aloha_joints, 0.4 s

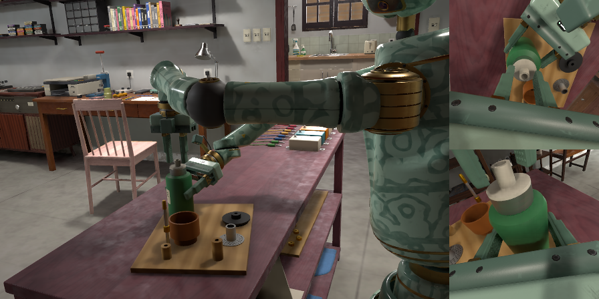R joints 94 -9 -129 44 -131 -33 -111, 619 195 85, 19 92 -34, 98 -21 -1, 69. L joints 102 26 -85 67 -131 119 105, 620 190 177, -2 0 -100, -97 -25 2, 32. Torso joints 239. Base. Camera -24 963 476, 52 -81 -27, -85 -52 -5
[1.788, 0.462, -1.476, 1.176, -2.294, 2.072, 1.837, 0.29, 1.644, -0.155, -2.251, 0.776, -2.280, -0.577, -1.945, 0.63, 0.239, 0.000, 0.000, 0.000]

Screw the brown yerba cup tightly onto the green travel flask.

[1.757, 0.630, -1.458, 1.394, -2.298, 2.072, 1.919, 0.29, 1.643, -0.158, -2.253, 0.772, -2.281, -0.577, -1.943, 0.58, 0.239, 0.000, 0.000, 0.000]
